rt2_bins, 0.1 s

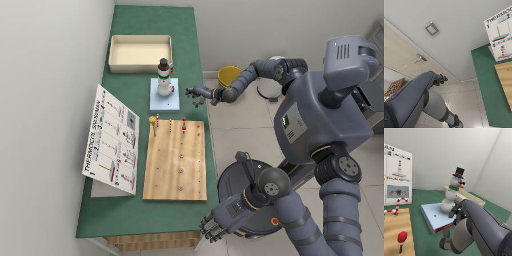R 466 -321 106, 53 -3 -84, 57 -73 39, 17, tips 17 25 106, 17 69 108, 7 44 74, -10 40 66, -22 39 60. L 462 316 349, 0 0 -100, -92 -38 0, 96, tips 15 12 123, 21 -106 124, 4 -106 125, -13 -107 122, -28 -104 102. Base. Camera 619 469 1090, -12 -53 -84, -99 11 7

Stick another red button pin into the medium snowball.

0 127 136 128 122 137 137 211 128 128 128 128 128 128 128 128 128 128 128 128 128 128 128 128 128 128 128 128 128 0 128 128 128 128 128 128 128 128 128 128 128 128 128 128 128 128 128 128
